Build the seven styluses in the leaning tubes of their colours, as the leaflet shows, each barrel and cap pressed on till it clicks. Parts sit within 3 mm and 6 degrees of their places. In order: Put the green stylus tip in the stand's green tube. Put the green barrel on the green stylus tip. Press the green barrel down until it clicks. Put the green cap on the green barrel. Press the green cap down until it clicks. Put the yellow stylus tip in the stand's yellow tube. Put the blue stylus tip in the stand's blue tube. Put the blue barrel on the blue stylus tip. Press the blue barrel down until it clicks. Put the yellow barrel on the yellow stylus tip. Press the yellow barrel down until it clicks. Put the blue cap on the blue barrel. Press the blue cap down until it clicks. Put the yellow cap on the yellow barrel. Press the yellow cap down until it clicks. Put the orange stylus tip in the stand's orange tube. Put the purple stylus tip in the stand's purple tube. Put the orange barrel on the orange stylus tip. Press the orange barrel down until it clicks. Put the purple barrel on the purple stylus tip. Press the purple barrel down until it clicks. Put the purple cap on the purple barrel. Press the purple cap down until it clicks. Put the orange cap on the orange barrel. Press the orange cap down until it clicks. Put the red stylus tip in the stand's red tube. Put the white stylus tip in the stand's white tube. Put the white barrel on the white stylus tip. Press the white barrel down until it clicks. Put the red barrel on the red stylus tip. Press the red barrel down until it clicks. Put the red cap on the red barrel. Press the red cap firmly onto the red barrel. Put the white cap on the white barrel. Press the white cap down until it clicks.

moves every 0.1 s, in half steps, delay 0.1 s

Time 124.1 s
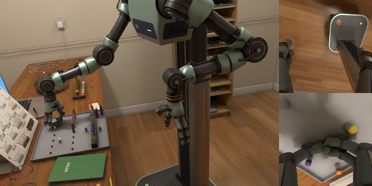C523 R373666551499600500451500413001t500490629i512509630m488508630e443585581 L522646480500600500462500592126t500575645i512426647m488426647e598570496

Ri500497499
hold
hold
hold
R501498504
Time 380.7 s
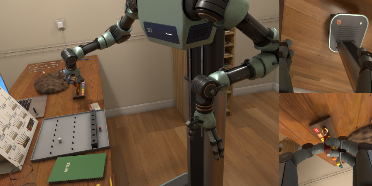C523 R386637625485584551403478509000t500490629i512508630m488507630e464568627 L545646454500600500450500587126t500575645i512426647m488426647e618570480

R500516508
R500512508
R499508506
R501506504
hold
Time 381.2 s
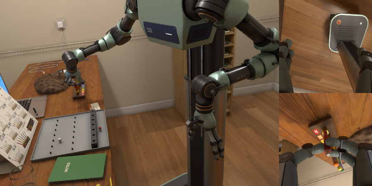C523 R385641628486584552403478509000t500490629i512508630m488507630e465570625 L545646454500600500450500587126t500575645i512426647m488426647e618570480

hold
hold
R499504502
R499510506i500497499
R501510506t500500499i500501500m500501500
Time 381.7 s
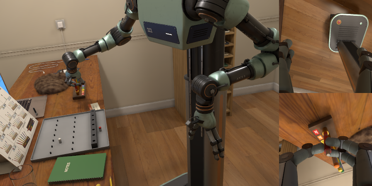C523 R385642628485584552403478508000t500491628i512508630m488507630e465571625 L545646454500600500450500587126t500575645i512426647m488426647e618570480

R501510506t500493502i500507501m500508501
R500512508500502498500t500489502i500511501m500511501
R498514509497502497500t500489502i500512501m500512501
R495520512497502495500m500509501
R493528514495502495500t500497500i500504500m500505500
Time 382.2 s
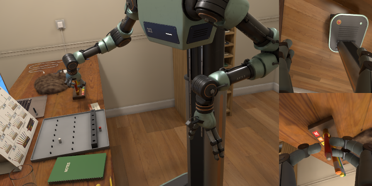C523 R385646630487585551403479510017t500482630i512517630m488516631e465572623 L545646454500600500450500587126t500575645i512426647m488426647e618570480

R494534518497502497500i500501500m500502500
R496536519498502499500
R498530517
R499524513500500500500
R498518511
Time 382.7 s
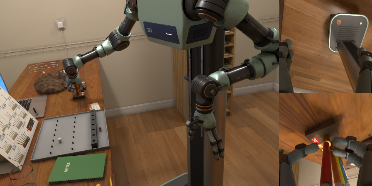C523 R383655635491587549402483512025t500479630i512520631m488520631e462576618 L545646454500600500450500587126t500575645i512426647m488426647e618570480

R498516511
R501518514
R501518514
R499520515
R499518515
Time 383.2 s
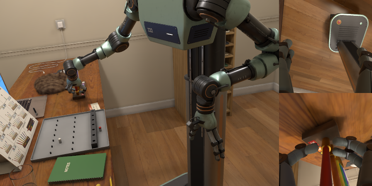C523 R383658636490586549402482512025t500479630i512520631m488520631e461577615 L545646454500600500450500587126t500575645i512426647m488426647e618570480

hold
hold
hold
R504510509
R507502504
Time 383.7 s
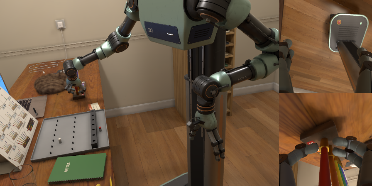C523 R382658636490586549402482511025t500479630i512520631m488520631e461578615 L545646453500600500450499587126t500575645i512426647m488426647e618570480

R504496501
R503488497
R505476488
R507460478
R506438466
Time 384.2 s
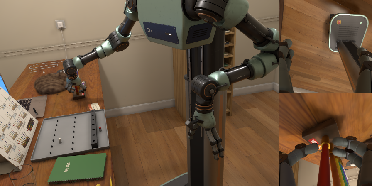C523 R383655636491587549402483512025t500479630i512520631m488520631e462576618 L545646454500600500450500587126t500575645i512426647m488426647e618570480

R510420455
R512410448498504500500
R515412441495510503500t500504500i500496500m500496500
R522430429489520507500t500503499i500499499m500498499
R534450416485528508500t500504498i500497499m500497499
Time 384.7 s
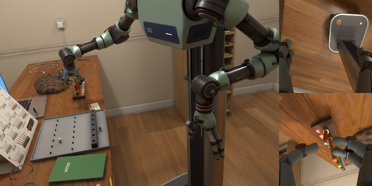C523 R386635623490587548403481515023t500479630i512520630m488520631e462567626 L545646454500600500450500587126t500575645i512426647m488426647e618570480

R540472410483532508500t500499500i500499500m500499500
R544488409484532510500t500501500i500498500m500498500
R547498411484534510500t500502499i500497499m500497499
R544504416483534508500t500499500i500500501m500499500
R544508416483532508500t500502500i500499500m500498500
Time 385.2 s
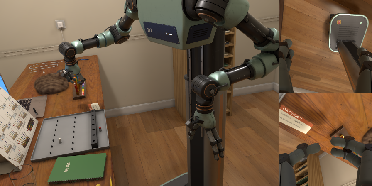C523 R396629600494593537413477544017t500482629i512517630m488517630e463569625 L545646454500600500450500587126t500575645i512426647m488426647e618570480

R542508418485532508500t500500501i500500501m500500501
R543510420485534508500t500502499i500498499m500498499
R543512420485534506500t500500501i500500501m500501500
R543514422487534505500
R543514422487534505500m500501501
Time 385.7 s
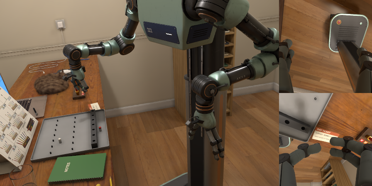C523 R408632577497597525433480572015t500484629i512516630m488515630e469583614 L545646454500600500450500587126t500575645i512426647m488426647e618570480

R543514422487534505500
R543514420487534505500
R542516418486534503500
R546518415486536503500
R548520415488536503500
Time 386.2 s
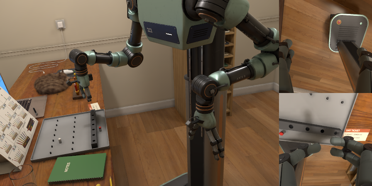C523 R419636556499599513461488591016t500483630i512516631m488516631e481596595 L545646454500600500450500587126t500575645i512426647m488426647e618570480

R548522415488534503500
R547524413488534501500
R544524418490530500500
R533524441494522501500
R520520462496514501500
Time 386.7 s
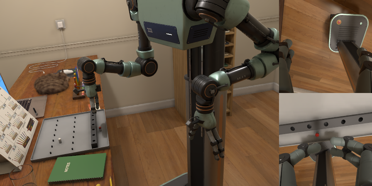C523 R432642532500600502492498600016t500483630i512516631m488516631e498602569 L545646454500600500450500587126t500575645i512426647m488426647e618570480

R508512484496508501500
hold
R500500502
hold
hold
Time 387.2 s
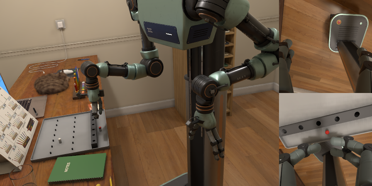C523 R434645527500600500499500600016t500483630i512516631m488516631e503602564 L545646454500600500450500587126t500575645i512426647m488426647e618570480

hold
R499500502
hold
hold
hold
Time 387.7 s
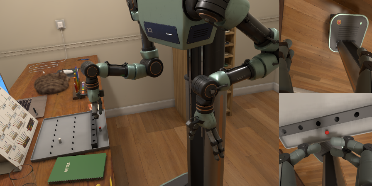C523 R434645527500600500499500600016t500483630i512516631m488516631e503602564 L545646454500600500450500587126t500575645i512426647m488426647e618570480

R500516502
R500534502
R500550502
R499558502
R501558504
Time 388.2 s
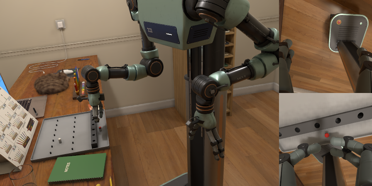C523 R434652527500600500499500600016t500483630i512516631m488516631e503602565 L545646454500600500450500587126t500575645i512426647m488426647e618570480

R501556504
R500546502500500500500
R500538500
R500520500
R500506500
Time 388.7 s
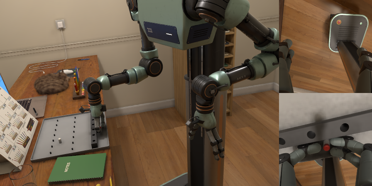C523 R434666528500600500499500600016t500483630i512516631m488516631e503602567 L545646454500600500450500587126t500575645i512426647m488426647e618570480

hold
Rt500505500i500495500m500496500
Rm500495500
Rt500505500i500494500m500495500
Rt500504500i500494500m500495500
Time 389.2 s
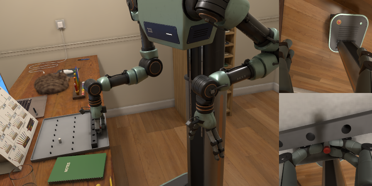C523 R434667528500600500499500600009t500487630i512513631m488513631e503602567 L545646454500600500450500587126t500575645i512426647m488426647e618570480

Rt500503500i500494500m500495500
Rt500503500i500494500m500495500
Rt500500499i500499499m500499499
Rt500501498i500498498m500499499
Rt500503497i500497497m500498498
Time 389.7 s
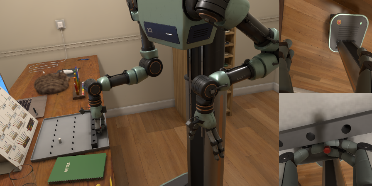C523 R434667528500600500499500600002t500489630i512508632m488509631e503602567 L545646454500600500450500587126t500575645i512426647m488426647e618570480

Rt500504497m500497498
Rt500504498i500496498m500496498
Rt500504498
hold
hold
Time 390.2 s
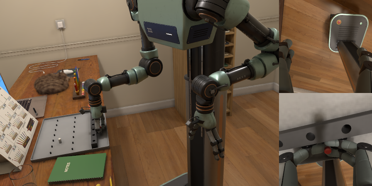C523 R434667528500600500499500600000t500490629i512506630m488508630e503602567 L545646454500600500450500587126t500575645i512426647m488426647e618570480

R500482500
R499464504500498500500
R490446519504490499500
R480436538510480498500
R467436559514472497500
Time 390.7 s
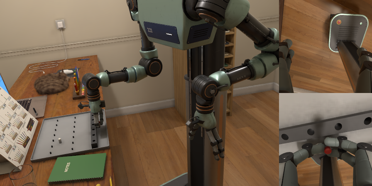C523 R433658530500600502494498600000t500490629i512506630m488508630e502602568 L545646454500600500450500587126t500575645i512426647m488426647e618570480

R458444576516468496500
R456454584516468496500
R458462584516468496500
R456464584515468494500
R456468582515468494500
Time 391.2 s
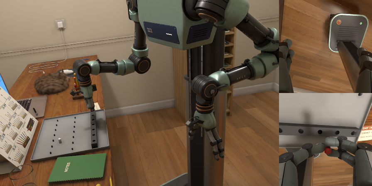C523 R422645551500599516465485592000t500490629i512506630m488508630e489601583 L545646454500600500450500587126t500575645i512426647m488426647e618570480

R458472582517468494500
R460474581517468494500
R458474582515468494500
R458476582515466494500
R458478582516468496500
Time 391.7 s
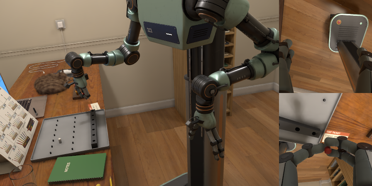C523 R410638574499595530438475575000t500490629i512506630m488508630e475592601 L545646454500600500450500587126t500575645i512426647m488426647e618570480

R457476586518468496500
R457478586517468494500
R457480586517468494500
R457480588517468494500
R457480588517470494500
